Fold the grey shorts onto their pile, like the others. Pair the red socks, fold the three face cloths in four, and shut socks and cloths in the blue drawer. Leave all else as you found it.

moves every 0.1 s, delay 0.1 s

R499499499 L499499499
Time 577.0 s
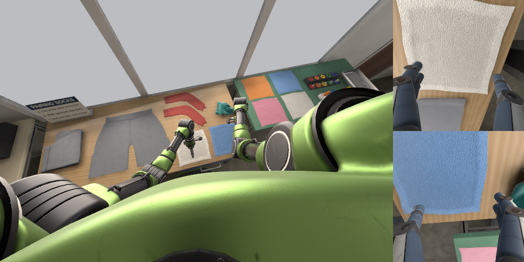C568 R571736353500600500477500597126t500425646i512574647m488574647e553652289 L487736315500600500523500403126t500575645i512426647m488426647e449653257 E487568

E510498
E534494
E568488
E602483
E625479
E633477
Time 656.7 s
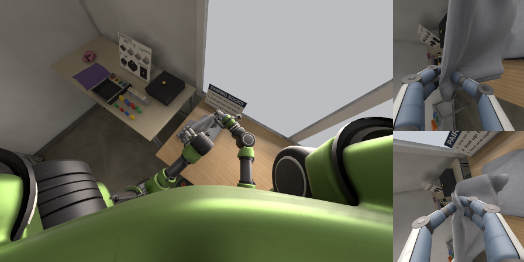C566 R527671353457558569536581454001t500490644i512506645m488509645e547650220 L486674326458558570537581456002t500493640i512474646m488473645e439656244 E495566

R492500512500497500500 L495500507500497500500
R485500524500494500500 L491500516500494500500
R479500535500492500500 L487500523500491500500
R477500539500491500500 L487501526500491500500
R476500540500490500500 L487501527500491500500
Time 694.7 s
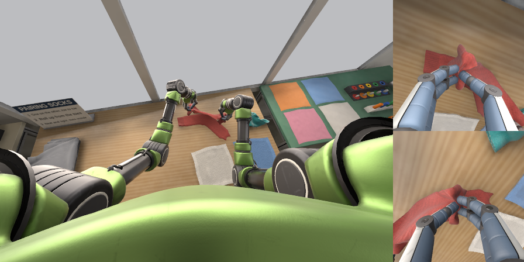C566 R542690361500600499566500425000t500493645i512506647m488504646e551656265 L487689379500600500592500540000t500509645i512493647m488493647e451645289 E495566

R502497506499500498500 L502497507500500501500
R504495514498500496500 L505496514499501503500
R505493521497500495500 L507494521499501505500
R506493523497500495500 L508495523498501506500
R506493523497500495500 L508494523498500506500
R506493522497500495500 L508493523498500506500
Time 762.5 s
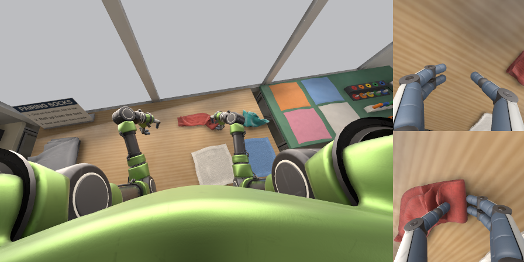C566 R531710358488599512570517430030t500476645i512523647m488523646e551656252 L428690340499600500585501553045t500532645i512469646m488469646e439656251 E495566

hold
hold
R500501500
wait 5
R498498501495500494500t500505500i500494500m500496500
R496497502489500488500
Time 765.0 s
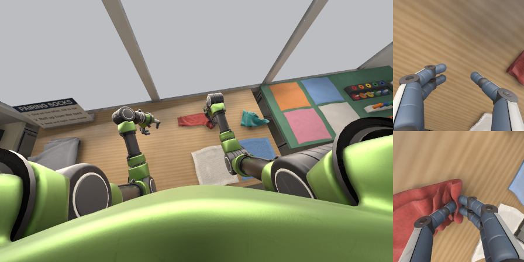C566 R528708360529591472565459436002t500488646i512508648m488506649e545652281 L428690340499600500585501553045t500532645i512469646m488469646e439656251 E495566

Rt500508497i500491496m500495496
Ri500491497
hold
hold
Rm500494498
hold
R501501499
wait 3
R498497501498499498500t500508497i500491496m500493497
R495495503495498495500t500512495i500488495m500490496
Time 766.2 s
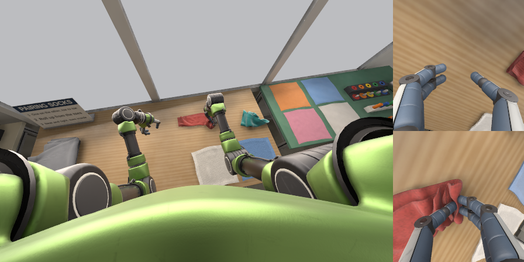C566 R528708360529591472565459436001t500489646i512507648m488507648e545652281 L428690340499600500585501553045t500532645i512469646m488469646e439656251 E495566

R492493505493497493500t500515493i500485493m500488494
R490492507493496493500t500515493
R489493507493495492500
R489493508493494492500
R488495508493494492500
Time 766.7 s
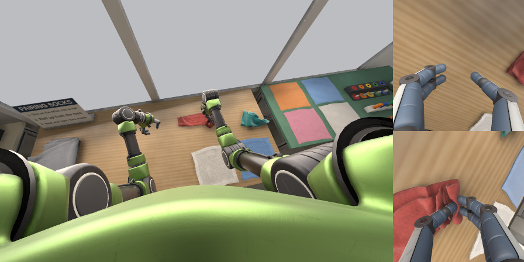C566 R526706362538586466564449442000t500491645i512506648m488506647e541649288 L428690340499600500585501553045t500532645i512469646m488469646e439656251 E495566

R488495508494494493500
R488497509494494493500
R487498509494494493500
R487501509495493493500
R486502510495492493500
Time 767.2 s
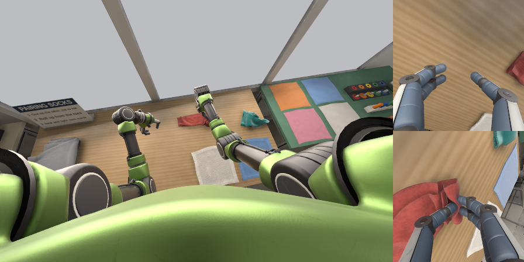C566 R521704366551577461561436454000t500491645i512506648m488506647e533643300 L428690340499600500585501553045t500532645i512469646m488469646e439656251 E495566

R486504510496492493500
R487504509496492494500
R490503506 L501499499
R495502503499497498500
hold
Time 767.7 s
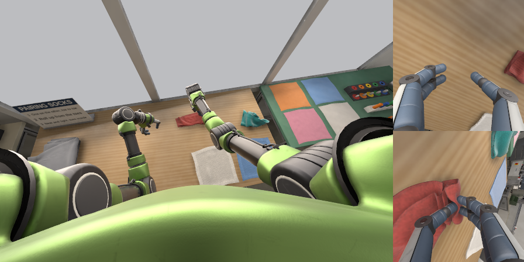C566 R516706370561570463560429464000t500491645i512506648m488506647e528637307 L428690339499600500585501553045t500532645i512469646m488469646e440656251 E495566

hold
hold
hold
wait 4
R500495499501499502500
R499491500503497505500
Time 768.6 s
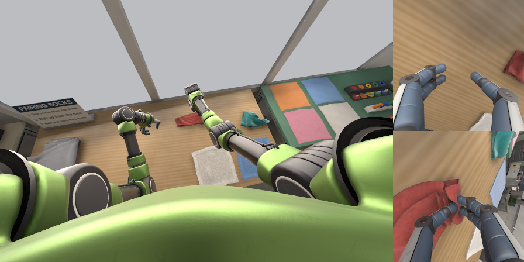C566 R515706370562570463560428464000t500491645i512506648m488506647e527636307 L428690340499600500585501553045t500532645i512469646m488469646e440656251 E495566

R498489500504496507500
R496489500504495507500
R493491501502494505500
R491493503501493502500
R488497504499491499500
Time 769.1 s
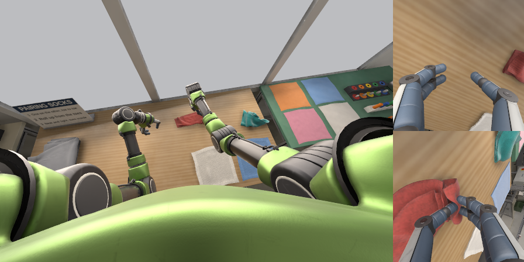C566 R514703371558576469567435465000t500491645i512505648m488506647e529639303 L428690340499600500585501553045t500532645i512469646m488469646e439656251 E495566

R487499505499491498500
R486503505499490497500
R486505504499491497500
R487508504499490497500
R488509504499491498500
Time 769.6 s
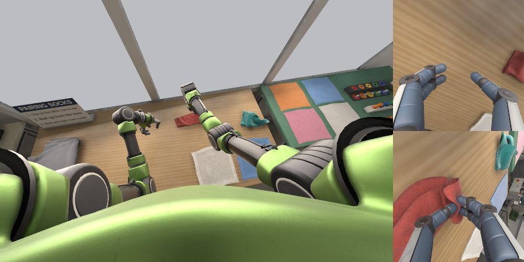C566 R509703373563574476569432474000t500491645i512505648m488506647e525636305 L428690340499600500585501553045t500532645i512469646m488469646e440656251 E495566

R492507502
R495504501500497499500
hold
hold
hold
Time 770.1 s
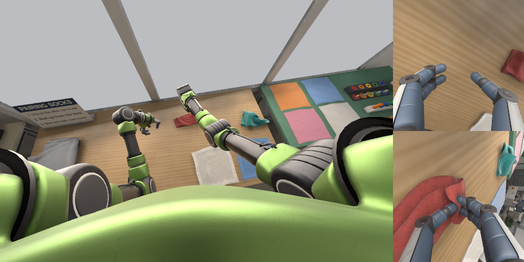C566 R506705374567572480569430481000t500491645i512505648m488506647e522633308 L428690339499600500585501553045t500532645i512469646m488469646e440656251 E495566

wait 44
R498500500503499508500
R496501501505499516500t500510495i500491495m500492496
R495500501506500522500t500501498i500501497m500501498
R496499500507500524500t500493500i500510499m500509500
R497498500507500524500t500491501i500511500m500510500
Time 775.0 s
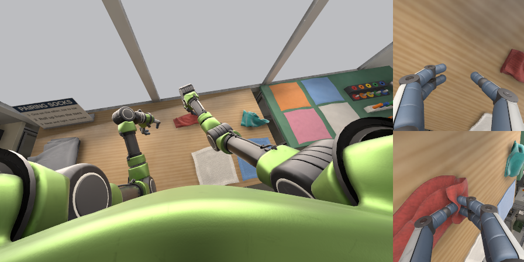C566 R504706375557580484577441478000t500491645i512506647m488507647e526638304 L428690339499600500585500553045t500532645i512469646m488469646e440656251 E495566

R499499500507500524500t500491501i500511500m500510500
R500499500506500524500t500496500i500507500m500507500
R500499499507500524500t500499500i500502500m500502500
R500499499507500524500
R500499499507500524500i500499500m500498500
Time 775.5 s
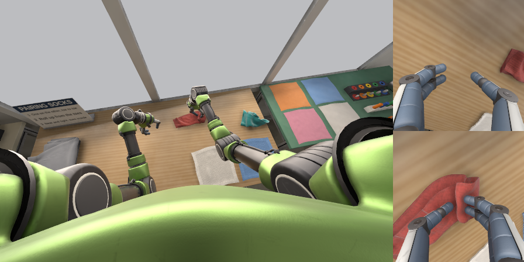C566 R502706376527596492592472474020t500482645i512518646m488519646e535646295 L428690340499600500585501553045t500532645i512469646m488469646e440656251 E495566

R501498499507500524500i500499500
R501498499506500524500
R502499499506500522500i500498500
R503499499505500519500m500499500
R502499499504500513500
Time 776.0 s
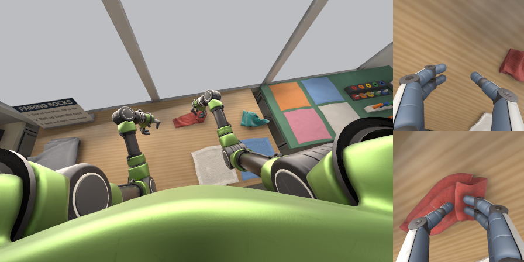C566 R501706376494600502596506473019t500482645i512517646m488517646e543650286 L428690340499600500585501553045t500532645i512469646m488469646e439656251 E495566

hold
hold
hold
hold
R500497499500500501500t500496500i500505501m500504501
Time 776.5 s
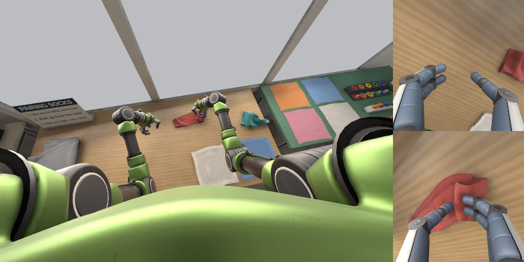C566 R501705376483598505595518473018t500482645i512516646m488516646e545652284 L428690340499600500585501553045t500532645i512469646m488469646e439656251 E495566

R499494499500500502500i500506501m500505501
R499491500500500503500i500506500m500505500
R499490500501500503500i500504500m500504500
R503488499501500504500i500503500m500503500
R507487497501500505500i500501500m500501500
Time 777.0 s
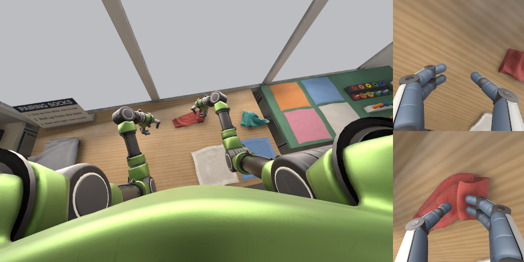C566 R501702376480598506594521474028t500478646i512522647m488522647e546652283 L428690340499600500585501553045t500532645i512469646m488469646e439656251 E495566

R507489497i500499500m500499500
R505493498
hold
Ri500499500
hold
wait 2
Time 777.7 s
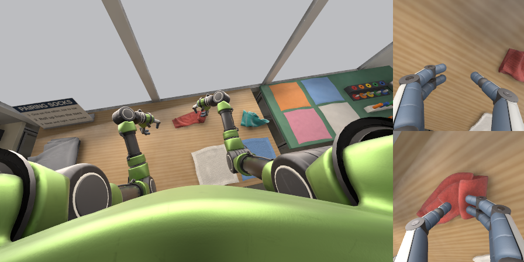C566 R503700375476597506593524474027t500478646i512521647m488521647e547652282 L428690340499600500585501553045t500532645i512469646m488469646e439656251 E495566

hold
R505502498502503504500t500505500i500495500m500495500
R509504497503504507500
R512507496504504509500t500505500i500495500m500494500
R511507496504503509500t500505500i500495500m500494500
R509508497502501504500t500505500i500495500m500494500
R506508497499501497500t500505500i500495500m500494500
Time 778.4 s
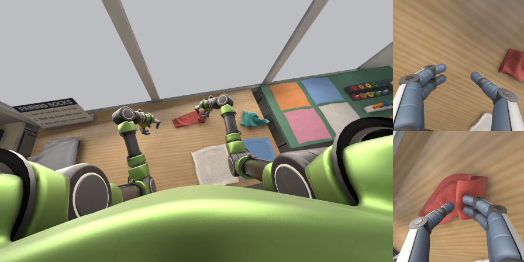C566 R506702375468594511590534471013t500485646i512515647m488514647e549654277 L428690340499600500585501553045t500532645i512469646m488469646e439656251 E495566

R502507499496500489500t500502499i500498499m500498499
R499506499494500483500t500506498i500495498m500495498
R497505500493500479500t500502499i500498499m500498499
R497505500493500477500t500506498i500496499m500495499
R497504500493500477500t500508497i500493498m500493498
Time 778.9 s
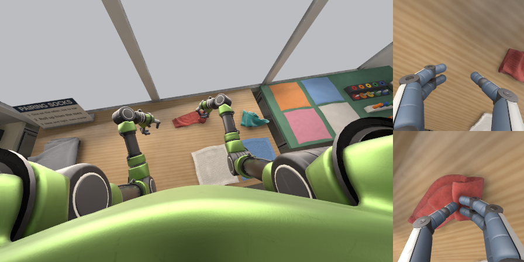C566 R507705374482598506593519470001t500491644i512509645m488508645e547653280 L428690340499600500585501553045t500532645i512469646m488469646e439656251 E495566

R498504500494500479500t500509496i500493497m500493497
R499502500496500485500i500495498
Rt500503499i500498500m500497499
R500500499499500497500t500501500i500500501m500499500
Rt500499501m500500501
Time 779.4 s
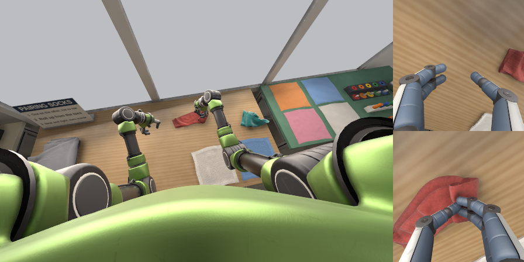C566 R507706374508600498595492469000t500496642i512505645m488505644e542650287 L428690340499600500585501553045t500532645i512469646m488469646e440656251 E495566

R500499499t500499501i500501501
Rt500498501m500501500
Rt500498501m500501500
R500500499499500496500t500498501i500502501m500501501
R500501500496500489500t500498501m500501501
R499502500495500486500m500501501
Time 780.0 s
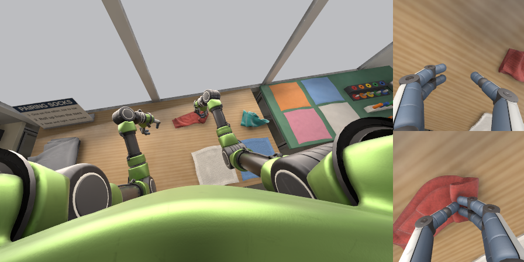C566 R506706374512599497594488469000t500493644i512507646m488506646e541650288 L428690340499600500585501553045t500532645i512469646m488469646e439656251 E495566

R499501500496500489500
Rt500499501
hold
R501499499
hold
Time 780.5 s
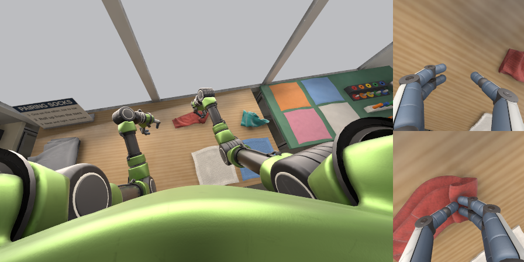C566 R507707374522597493593477470000t500491645i512507646m488506646e539648291 L428690340499600500585501553045t500532645i512469646m488469646e440656251 E495566

R501500499500500499500
R503501499499500495500t500495501i500506501m500506501
R505501498498499491500t500486501i500514501m500515501
R505500497497499490500t500481500i500519500m500520500
R505499497497500492500t500483499i500516500m500516500
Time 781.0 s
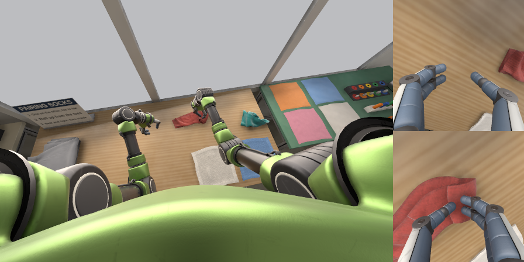C566 R508707374527596492591472471015t500484646i512515647m488515647e538647292 L428690340499600500585501553045t500532645i512469646m488469646e439656251 E495566

R504498497498500495500t500487499
R505498498t500490499
R505498498501500501500t500494500m500502500
R505499498502500504500
R506500497503500508500t500500501
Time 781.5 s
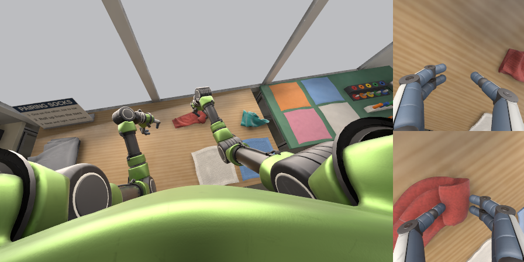C566 R509706374532594490590466471045t500466645i512528647m488528647e537647293 L428690340499600500585501553045t500532645i512469646m488469646e440656251 E495566

R507501497504500512500
R508502497505500516500t500502500
R508503497506500520500t500503500
R507504497507500522500t500503500
R506505497508500523500t500503499i500496499m500496499
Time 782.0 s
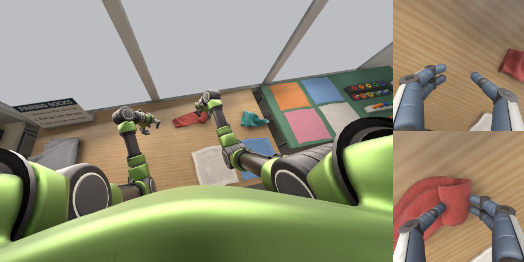C566 R512708373510599497595490470043t500469645i512528647m488528647e544651285 L428690340499600500585501553045t500532645i512469646m488469646e439656251 E495566

R504505498508500524500t500508498i500492498m500492498
R503505498507500523500t500511497i500490498m500490498
R502504499506500518500t500508499i500493499m500493499
R502503499504501512500t500503500i500497500m500497500
R501501500503501507500t500500501
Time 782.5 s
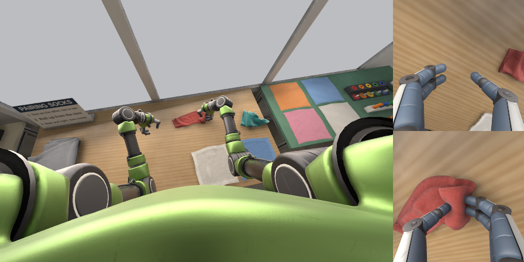C566 R512709373483598506594518470024t500478643i512519645m488519645e548653279 L428690340499600500585501553045t500532645i512469646m488469646e439656251 E495566

R501501499501500503500t500499501i500500501m500500501
Rt500498501
hold
hold
R496499500497500493500t500501500
R493497501494500485500t500502500i500499500m500499500
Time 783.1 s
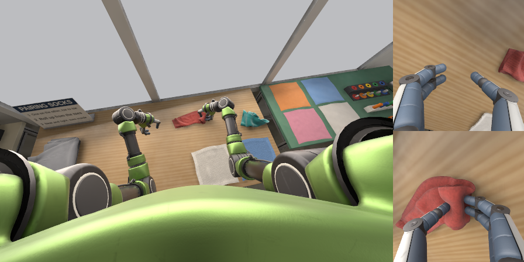C566 R512710373480598507593521470025t500476645i512518645m488519646e549653278 L428690340499600500585501553045t500532645i512469646m488469646e439656251 E495566

R491495502492500479500
R492495502492500476500t500502500i500498500m500498500
R493494502492500475500
R494494501493500475500t500502500i500498500m500498500
R494495501493500475500i500498500m500498500
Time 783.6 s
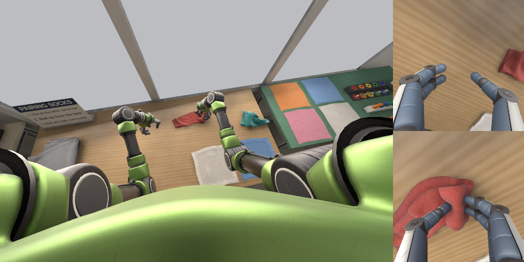C566 R510708373508600497595491470022t500479645i512517646m488517646e544651285 L428690340499600500585501553045t500532645i512469646m488469646e439656251 E495566

R495496501493500476500t500502500i500498500m500498500
R495497501493500478500i500498500m500498500
R495498501494500481500t500502500i500498500m500498500
R496499500496500487500i500498500
R497500500t500502500i500498500m500498500
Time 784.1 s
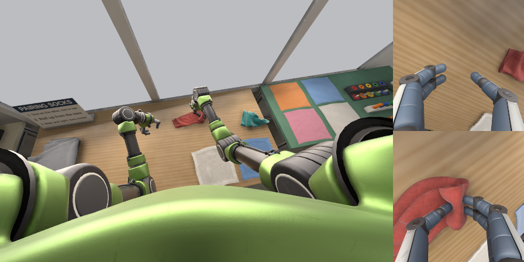C566 R508707374538592487587460472018t500481645i512515646m488515646e536646295 L428690340499600500585501553045t500532645i512469646m488469646e440656251 E495566

Ri500498500
R499500499t500502500i500498500m500498500
Ri500497499m500497499
Rt500502499
Rt500502499
Ri500498500
hold
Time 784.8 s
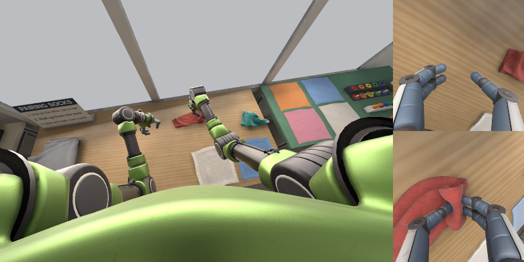C566 R508707374542590487586456473012t500483644i512512646m488513646e533644297 L428690340499600500585501553045t500532645i512469646m488469646e440656251 E495566

hold
R497498500498498494500
R494496502497495488500
R490494503496492483500
R489494503496491482500
R488495502496490482500
R488496501497489483500
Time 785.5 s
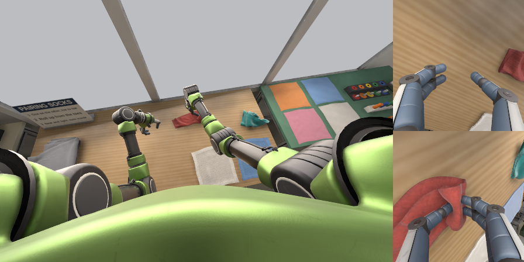C566 R505706375556582486580443480012t500483644i512512646m488513646e527639302 L428690340499600500585501553045t500532645i512469646m488469646e440656251 E495566

R491497500498492488500
R496498500
hold
hold
hold
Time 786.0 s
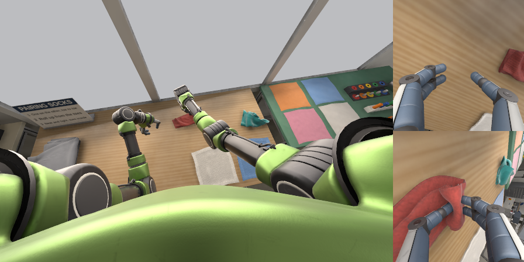C566 R503705376569572490571430490012t500483644i512512646m488513646e520634307 L428690339499600500585501553045t500532645i512469646m488469646e440656251 E495566

hold
hold
hold
R496499499501499508500t500500501i500501500m500500501
R492500499502499516500t500495501i500507501m500507501
R491500500503499522500t500489501i500514501m500514501
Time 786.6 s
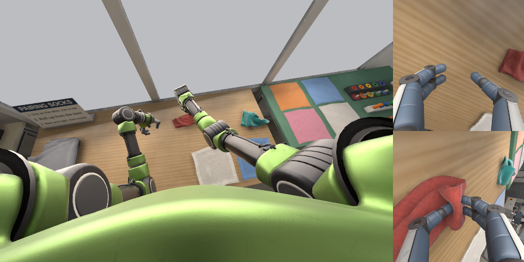C566 R501705376564576491575435490015t500482645i512514646m488514646e522636305 L428690339499600500585500553045t500532645i512469646m488469646e440656251 E495566

R492500500504500524500t500488500i500515500m500515500
R494499500504500525500t500491500
R495499500503500525500
R496498500503500525500i500502500
R498497499503500524500
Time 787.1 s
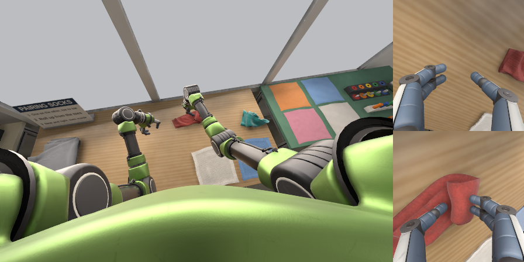C566 R498706376538592495592462487042t500470645i512528646m488529646e529642299 L428690340499600500585501553045t500532645i512469646m488469646e440656251 E495566

R500497499504500524500
R501496499504500525500
R502496499503500525500
R503496499503500525500
R504496499503500525500
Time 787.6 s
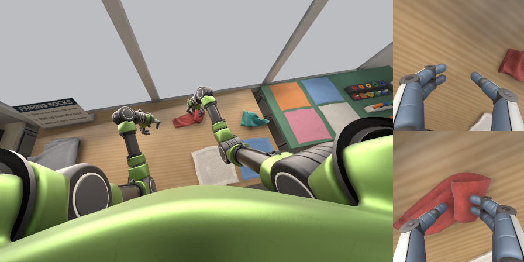C566 R496704376501600500599499487042t500470645i512529646m488529646e540648292 L428690340499600500585501553045t500532645i512469646m488469646e439656251 E495566

R504496499503500523500
R503497499502500517500
R502497499
hold
hold
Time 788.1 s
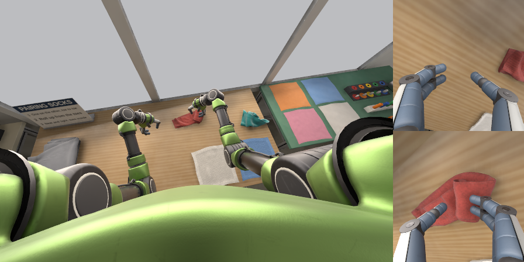C566 R497703376479598503597521487042t500470645i512529646m488529646e544650288 L428690340499600500585501553045t500532645i512469646m488469646e439656251 E495566

hold
R501497498501502500500
R503494497501504500500t500503500i500497500m500497500
R508495496500506498500t500501500i500499500m500499500
R514497495499507496500t500504499i500497499m500496499
R518500495499508495500t500500501i500501500m500501500
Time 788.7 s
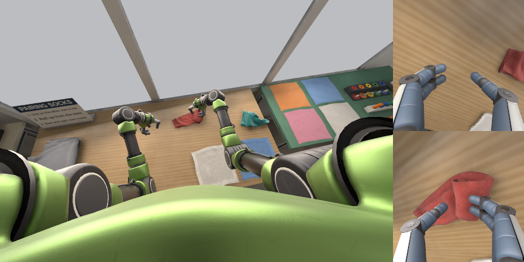C566 R498702376480598504596520483039t500471645i512527646m488528646e545651286 L428690340499600500585501553045t500532645i512469646m488469646e439656251 E495566

R519502495499508494500m500501500
R518505496499507497500t500498501
R515509496500505499500t500499500
R511512497501503503500
R506512498502501505500
